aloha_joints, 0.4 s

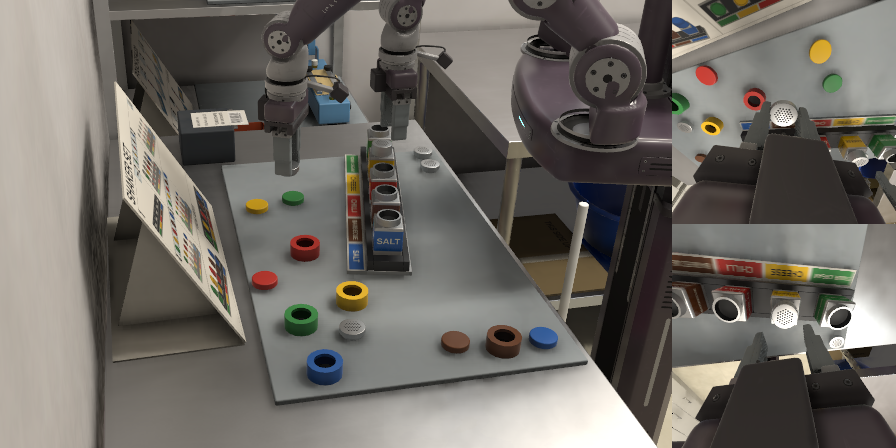R joints -19 13 38 106 -1 23 1, 370 -83 142, 0 0 -100, 32 -95 0, 54. L joints -10 43 19 69 0 48 0, 550 102 148, -1 0 -100, -18 -98 0, 37. Torso joints 753. Base. Camera 402 1404 796, 4 -86 -51, -100 -6 2
[-0.179, 0.758, 0.339, 1.213, 0.002, 0.830, -0.005, 0.40, -0.338, 0.229, 0.656, 1.856, -0.011, 0.396, 0.020, 0.57, 0.753, 0.000, 0.000, 0.000]

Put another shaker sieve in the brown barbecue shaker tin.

[-0.177, 0.775, 0.332, 1.195, 0.003, 0.840, -0.008, 0.30, -0.336, 0.242, 0.653, 1.842, -0.009, 0.403, 0.016, 0.57, 0.753, -0.090, -0.004, -0.002]
